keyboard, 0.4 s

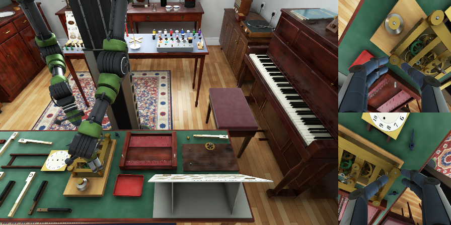R -457 725 586, 0 100 -1, -57 0 82, 28, tips 0 -23 146, 12 22 147, -12 22 147. L -334 725 399, 0 100 0, -60 0 80, 27, tips 0 23 146, 12 -22 147, -12 -22 147. Base. Camera 1655, -1 71 71, 100 1 0

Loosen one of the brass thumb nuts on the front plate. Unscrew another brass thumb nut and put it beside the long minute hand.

R> a1 f16 x25 thumb 0 4 0 index 0 -5 0 middle 0 -5 0 L> a1 f16 x25 thumb 0 -6 0 index 0 7 0 middle 0 5 0
